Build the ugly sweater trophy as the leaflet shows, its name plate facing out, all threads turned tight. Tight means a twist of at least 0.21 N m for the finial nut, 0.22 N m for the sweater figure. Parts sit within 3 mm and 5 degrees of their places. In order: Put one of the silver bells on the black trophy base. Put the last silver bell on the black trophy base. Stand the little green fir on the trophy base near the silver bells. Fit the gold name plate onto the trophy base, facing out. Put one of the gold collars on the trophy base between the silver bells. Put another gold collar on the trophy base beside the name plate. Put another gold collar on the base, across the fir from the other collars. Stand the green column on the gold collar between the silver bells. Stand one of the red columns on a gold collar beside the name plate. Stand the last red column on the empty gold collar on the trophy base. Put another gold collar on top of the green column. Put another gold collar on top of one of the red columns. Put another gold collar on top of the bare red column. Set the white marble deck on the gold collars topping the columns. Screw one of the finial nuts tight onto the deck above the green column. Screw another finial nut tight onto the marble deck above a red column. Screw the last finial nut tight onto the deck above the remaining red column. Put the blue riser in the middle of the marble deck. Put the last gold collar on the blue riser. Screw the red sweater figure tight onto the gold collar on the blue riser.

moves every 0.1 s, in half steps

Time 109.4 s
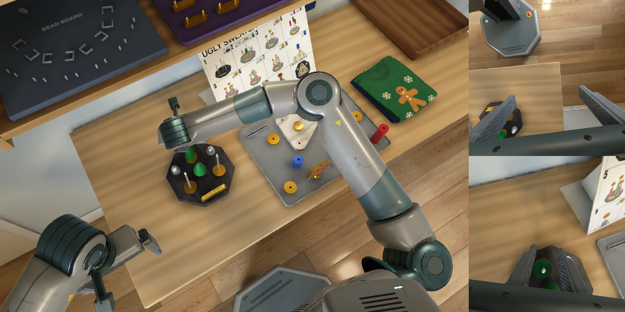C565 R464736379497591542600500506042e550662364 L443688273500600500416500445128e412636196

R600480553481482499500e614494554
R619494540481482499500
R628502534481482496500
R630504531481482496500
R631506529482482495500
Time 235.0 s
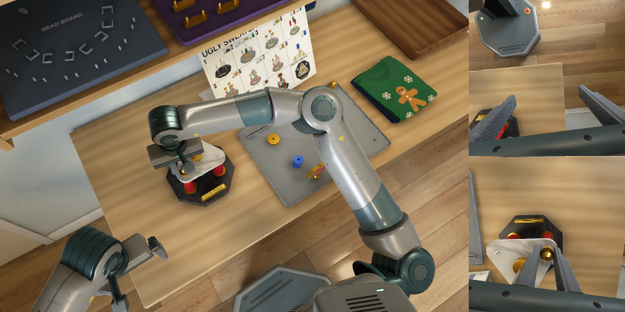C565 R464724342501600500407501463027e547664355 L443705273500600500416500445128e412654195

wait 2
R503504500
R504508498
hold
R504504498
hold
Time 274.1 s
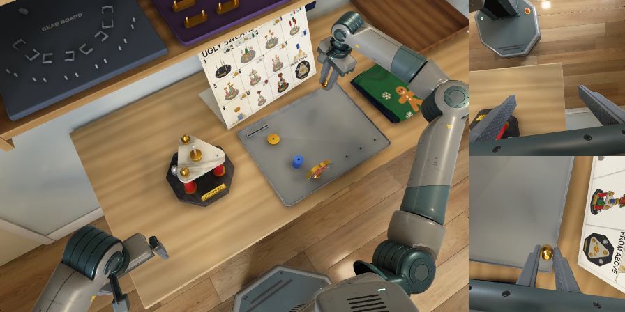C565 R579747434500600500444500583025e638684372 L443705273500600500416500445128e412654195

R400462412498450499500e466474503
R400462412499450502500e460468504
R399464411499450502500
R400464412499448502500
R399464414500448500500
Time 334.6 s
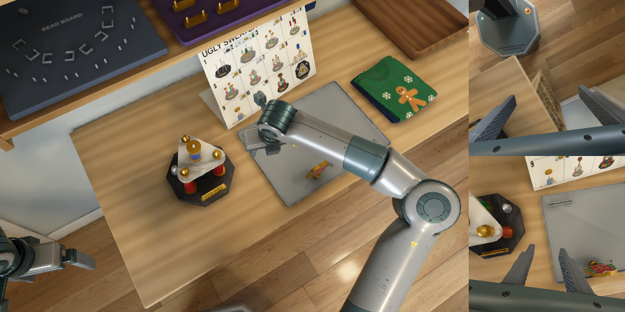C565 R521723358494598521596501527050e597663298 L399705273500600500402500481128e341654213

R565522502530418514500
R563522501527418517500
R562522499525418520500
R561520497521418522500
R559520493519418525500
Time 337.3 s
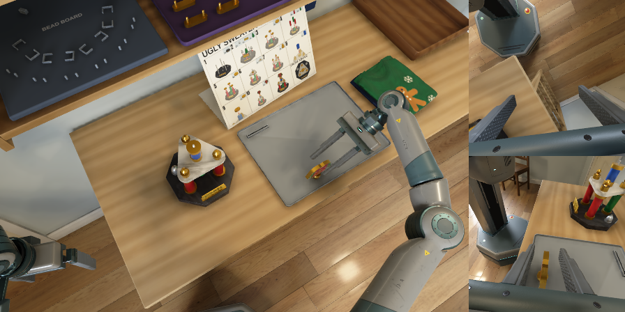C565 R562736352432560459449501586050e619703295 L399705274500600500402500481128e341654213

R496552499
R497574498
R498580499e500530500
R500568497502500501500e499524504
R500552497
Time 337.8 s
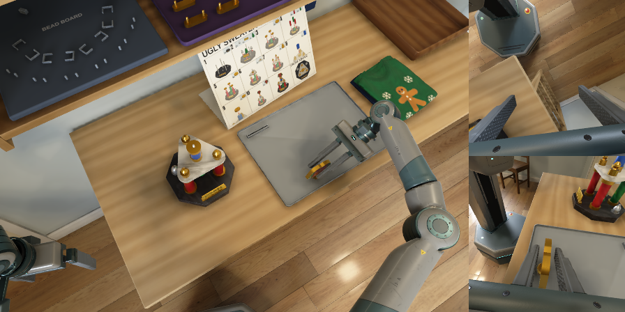C565 R562750352432560459449501586032e620708295 L399705274500600500402500481128e341654214

R500530497
hold
hold
hold
hold
R500498497500500500468
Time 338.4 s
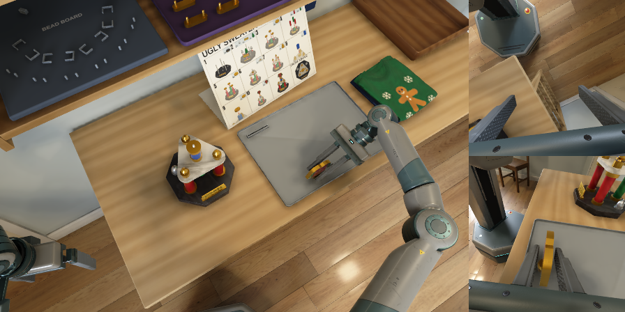C565 R562754352431560459449500586032e620710295 L399705274500600500402500481128e341654214

hold
hold
hold
R500486497
R500464497
R490444500500510500500
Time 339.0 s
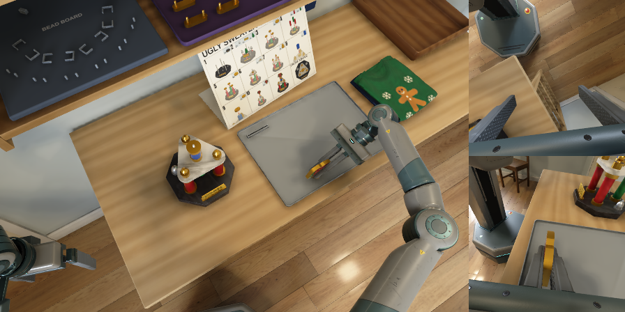C565 R562752352431560459449500586011e620709295 L399705274500600500402500481128e341654214

R475436504500530500500
R451436510500552500500
R426436514500572500500
R405436516500586500500e570480415
R396434519502592501500e562476416
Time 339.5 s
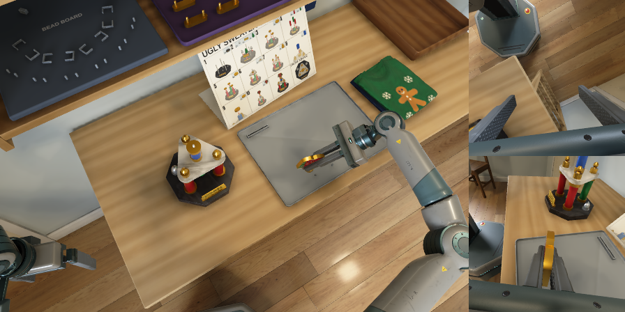C565 R553741354423561482477501597011e631705283 L399705274500600500402500481128e341654214

R399434519502590504500e546472432
R409440514502580504500e529468452
R420444512502572504500e510448473
R429450511502564504500e500442486
R437454509500558503500e488436499
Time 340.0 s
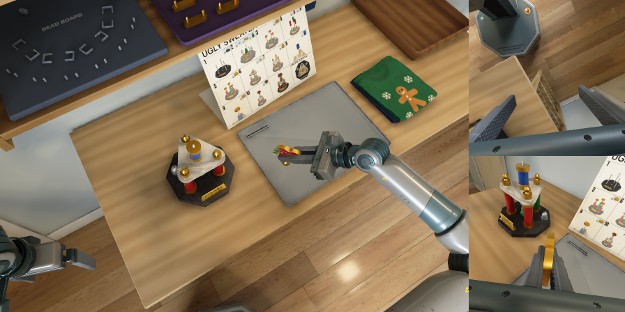C565 R533728359428561533541500591011e637696273 L399705274500600500402500481128e341654214

R444458507502552501500e479432509
R448462505502550501500e466428520
R448462505502550501500
R449462506499552502500
R451460507499552502500
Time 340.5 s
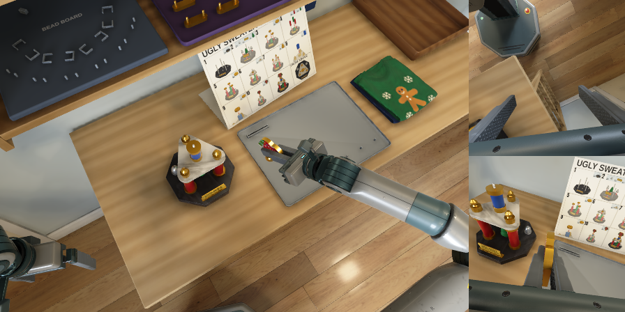C565 R521721360445561557572500569011e630682277 L399705274500600500402500481128e341654214

R448458508500556500500
R439452506502564501500e384400567
R432446506502572501500e349384575
R426440504502580501500e314374572
R424440503502584501500e287376563
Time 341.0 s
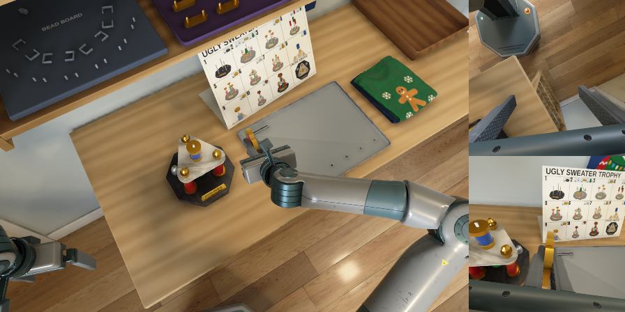C565 R508711362477561576596500529011e605660290 L399705274500600500402500481128e341654214

R424438500503586500500e266386548
R422438496503588500500e254404530
R420440492503590500500e248430518
R418446488502592501500e246458507
R417460486500588500500e253488500
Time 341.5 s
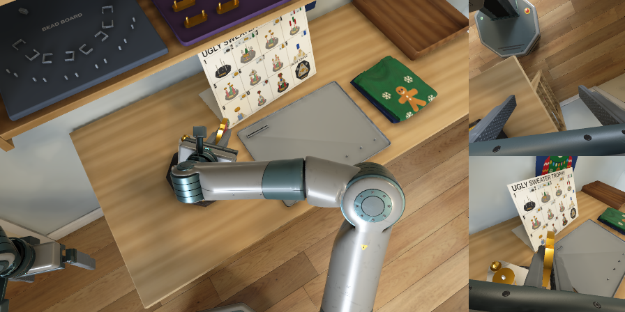C565 R491699362528560574593500464011e554641297 L399705273500600500402500481128e341654214

R418480484501584498500e261508485
R424496483501576498500e282528479
R434506485503564500500e316546483
R452508488503546502500
R476506493
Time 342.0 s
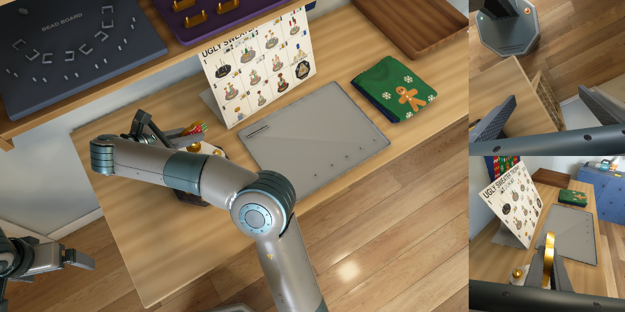C565 R476697360562560551564499423011e512646294 L398706273500600500402500481128e341654214

R493502495502510501500
R502498497
hold
hold
hold
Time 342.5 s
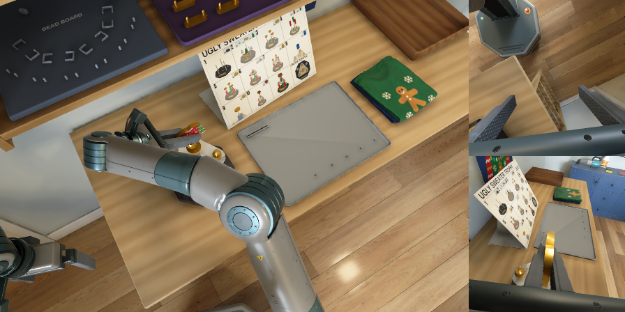C565 R474698359565560547558500419011e508648294 L399705273500600500402500481128e341654214

hold
R506498499
hold
R506498499
hold
hold
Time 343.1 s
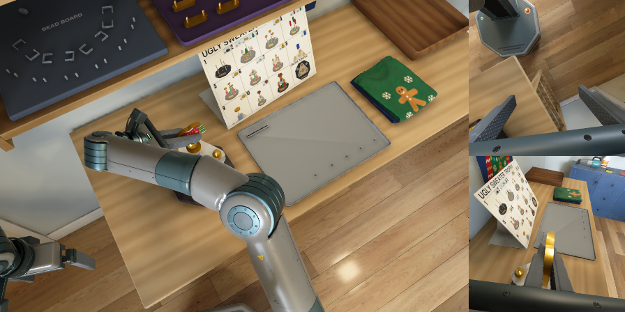C565 R474698359565560547558500419011e509648294 L399705273500600500402500481128e341654214

R506502499
R508508499
R508512499
R506514499
hold
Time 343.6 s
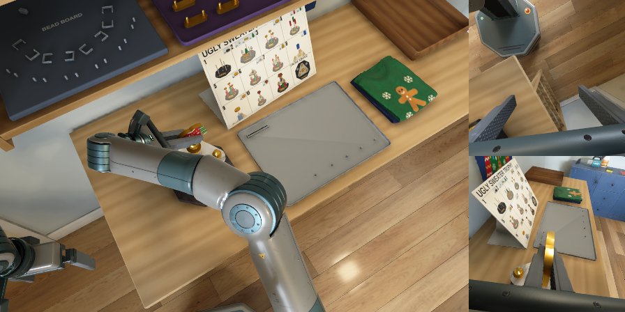C565 R475700359565560547558500419011e510648295 L399705273500600500402500481128e341654214

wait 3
R504498498
hold
R504500498
R504506498
R503508500
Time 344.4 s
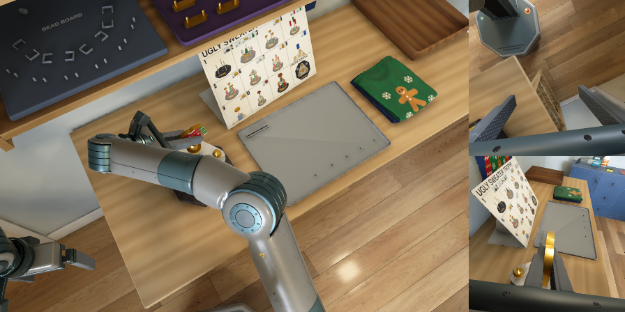C565 R475701359565560547558500419011e510648295 L399705273500600500402500481128e341654214

hold
hold
R504500498500500500500
hold
hold
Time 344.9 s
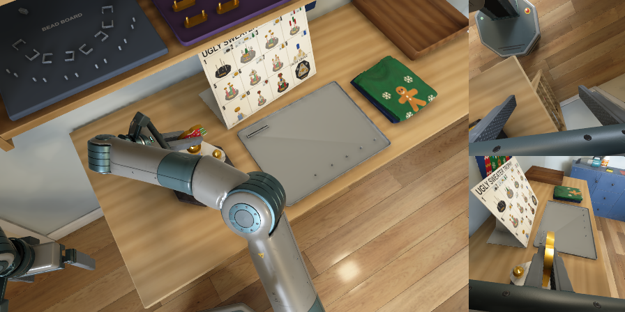C565 R475702359565560547558500419011e510649295 L399705273500600500402500481128e341654214

hold
R506500499500508500500
R507500497500514500500
R507500497500520500500
R507500497500520500500
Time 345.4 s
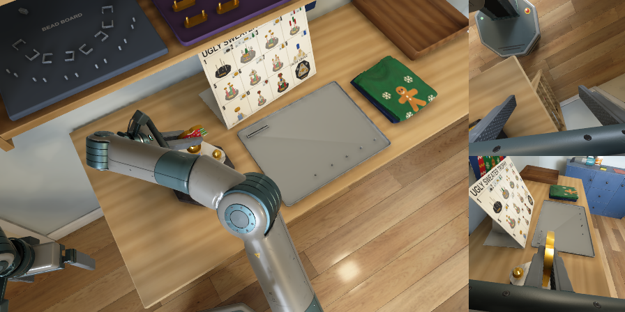C565 R475702359568560542553500415011e507651295 L399705273500600500402500481128e341654214

R505500496500516500500
hold
hold
hold
hold
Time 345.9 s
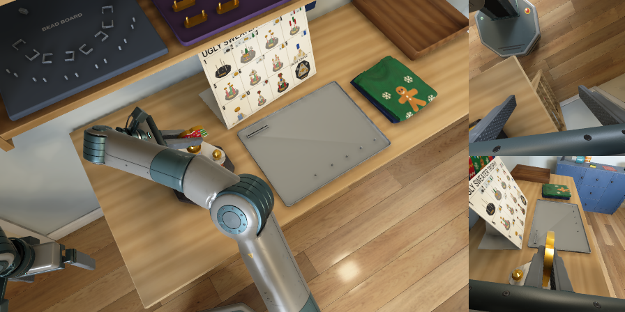C565 R475702359570560538547500412011e504653295 L399705273500600500402500481128e341654214

R506502499500500500540
R506502499500500500540
R506500499500500500540
R502498497500500500540
R502496497500500500540
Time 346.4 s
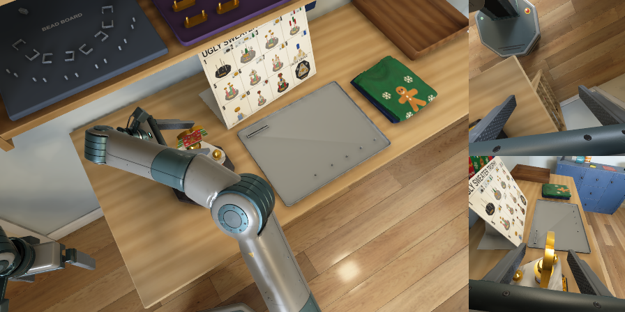C565 R476702359571560538547500412094e505653296 L399705274500600500402500481128e341654214

R501498498500500500521
hold
hold
R502498497502498501500
R501498498502486501500
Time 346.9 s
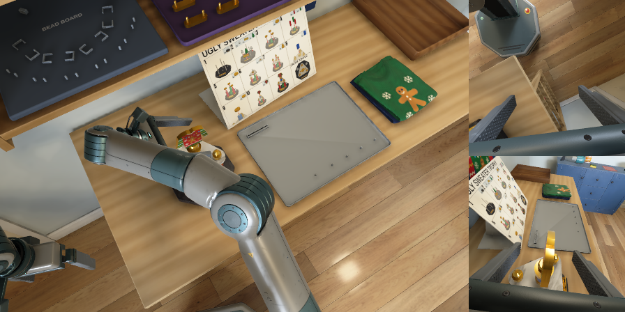C565 R476702359570560538548500412106e504653296 L399705274500600500402500481128e341654214

R500496503500470500500
R498496506500446500500
R496498509500426500500
R491498509500412500500
R488498506499406502500
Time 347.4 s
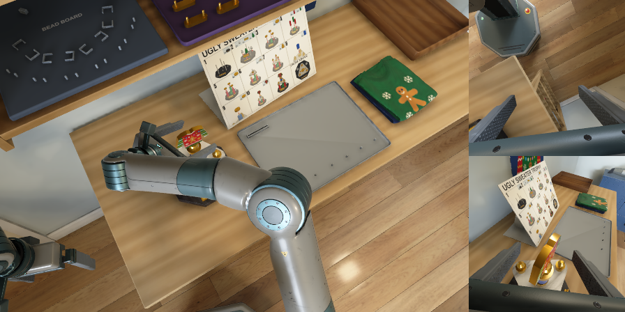C565 R474702361546559566582500443106e521643295 L399705273500600500402500481128e341654214

R486498502499404502500
R484498501499404502500e662488509
R486500500499404502500e666506512
R485498497499404502500e671526515
R485500494500402500500e671548518
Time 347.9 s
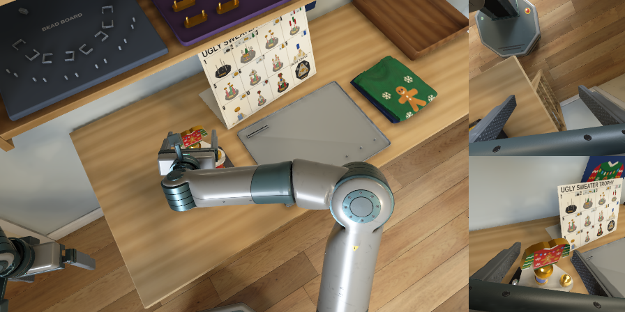C565 R471702362491560580599500511106e555641296 L399705273500600500402500481128e341654214

R486500492500404500500e665566516
R487498491500408500500e650574513
R490498490499412502500e624566504
R491498491499418502500e598560503
R493498493499426502500
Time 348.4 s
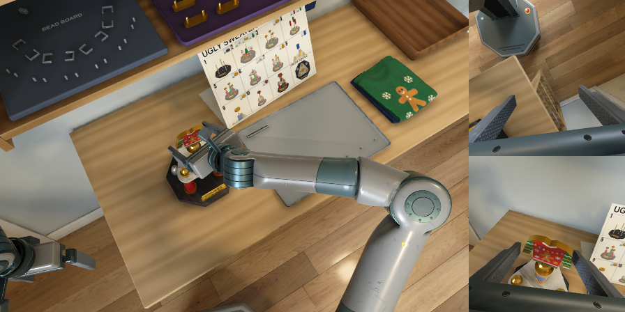C565 R468702360445561557572499570106e585653298 L399705273500600500402500481128e341654213

R493496493499432502500e558584526
R493496493500434503500e542614544
R494496491500434503500e527640558
R498498489502432501500e504650564
R499498487502434501500e484632557
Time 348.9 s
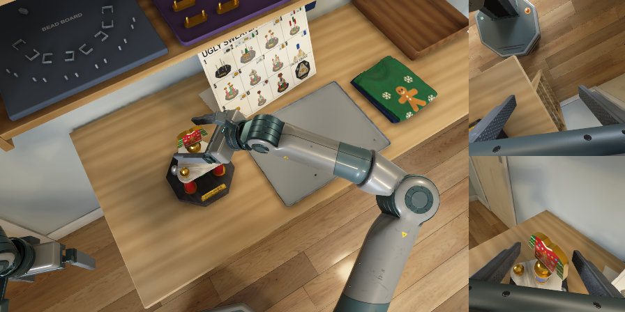C565 R466702358424561524531500595106e593676306 L399705274500600500402500481128e341654213

R502498487502440501500
R501498488500456503500
R500496490500474503500
R499498494
hold
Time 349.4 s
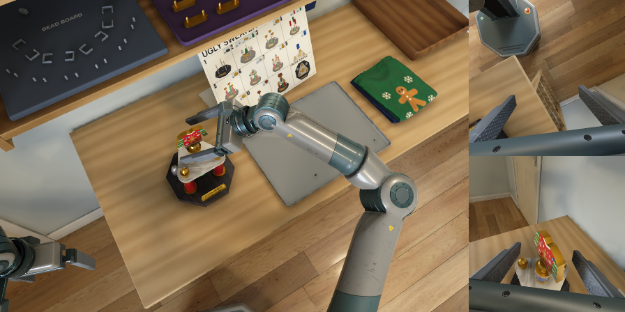C565 R466702357420560505506500600106e590689312 L399705273500600500402500481128e341654213

hold
hold
R501498498
hold
R500498497
R498498499501500498500
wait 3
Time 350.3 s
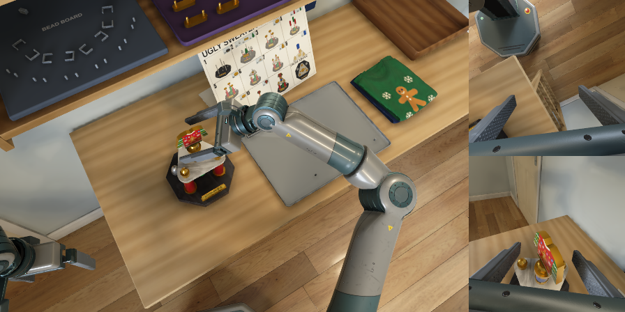C565 R466702357420560505506500600106e589689312 L399705273500600500402500481128e341654213

R502498497500500500460
R502498497500500500460
R502498497500500500460
R501498498500500500460
R501498498500500500460
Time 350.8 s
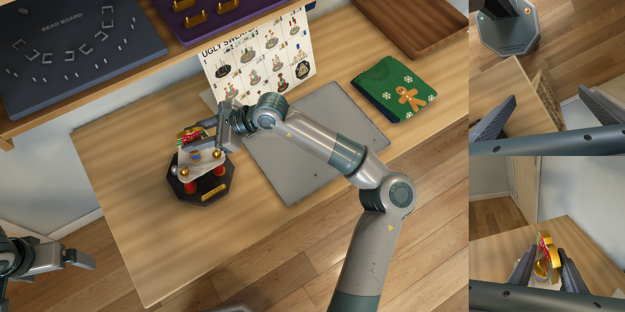C565 R466702357420560505506500600028e589689312 L399705274500600500402500481128e341654213

R500498497500500500488
hold
R501498498500508500500
R502498501500520500500
R502498504500536500500
